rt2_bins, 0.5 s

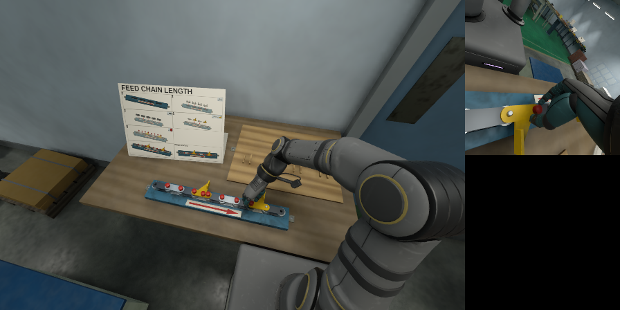R 300 176 921, 0 0 -100, -70 71 0, 13, tips 13 22 104, 13 58 106, 5 36 58. Base. Head 13 50. Camera 14 176 1503, 62 14 -77, 23 -97 0

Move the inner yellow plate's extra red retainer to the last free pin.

0 136 142 145 127 130 112 206 128 126 128 128 129 127 128 127 130 128 128 128 128 128
